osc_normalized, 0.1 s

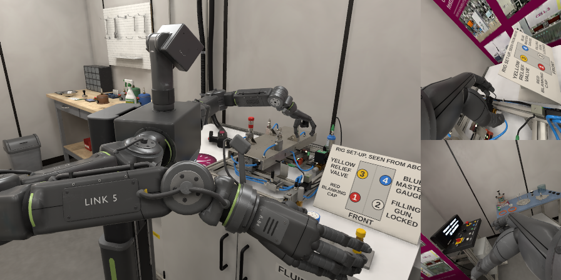R 454 -410 404, 67 60 -43, 67 -74 0, 81, tips 13 -10 103, 18 89 104, 3 90 105, -11 90 102, -24 88 86. L 498 449 272, 15 4 -99, -95 -26 -15, 47, tips 12 -10 104, 20 -69 105, 6 -69 105, -9 -33 56, -18 -32 50. Base. Camera 370 -769 650, -21 92 -33, 97 23 0

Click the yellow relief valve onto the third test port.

[0.000, 0.000, 0.000, 0.000, 0.000, 0.000, -1.00, 0.000, 0.000, 0.000, 0.000, 0.000, 0.000, 0.000, 0.000, 0.000, 0.000, 0.000, 0.000, 0.000, 0.000, 0.000, 0.076, -0.124, -0.025, -0.008, 0.007, -0.073, -0.16, 0.000, 0.000, 0.000, 0.000, 0.000, 0.000, 0.000, 0.000, 0.000, 0.000, 0.000, 0.000, 0.000, 0.000, 0.000, 0.000, 0.000, 0.000]
